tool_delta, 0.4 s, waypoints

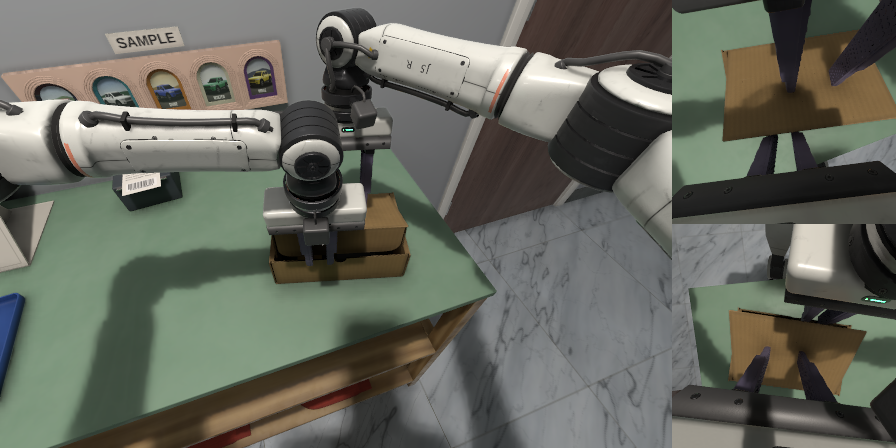R 17 395 376, 1 99 -17, -100 0 -7, 50. L -28 435 294, -1 99 14, 100 0 7, 24. Base. Head -2 50. Camera 1281, 0 77 64, 100 0 0

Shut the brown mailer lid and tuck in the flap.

R500500514500500500500 L476500481500500500499 B500500500
